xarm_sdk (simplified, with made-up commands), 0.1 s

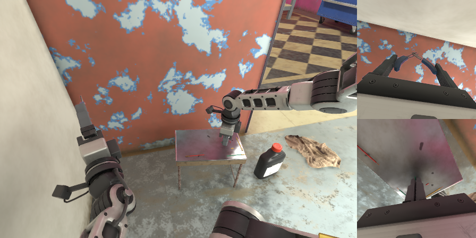R 317 -498 239, 0 0 -100, 15 -99 0, 2. L 566 -113 531, 84 -50 20, -17 9 98, 97. Camera 202 77 838, 39 -66 -65, -87 -50 -1
right.set_servo_cartesian([316.8, -498.5, 239.2, -179.9, 0.1, 8.9])
right.set_gripper_position(14)
left.set_servo_cartesian([565.8, -113.0, 531.3, 78.8, -0.3, 59.2])
left.set_gripper_position(747)

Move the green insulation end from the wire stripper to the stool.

right.set_servo_cartesian([317.0, -499.1, 232.0, -179.9, 0.0, 9.1])
right.set_gripper_position(4)
left.set_servo_cartesian([565.8, -113.1, 531.7, 78.5, -0.3, 59.2])
left.set_gripper_position(746)
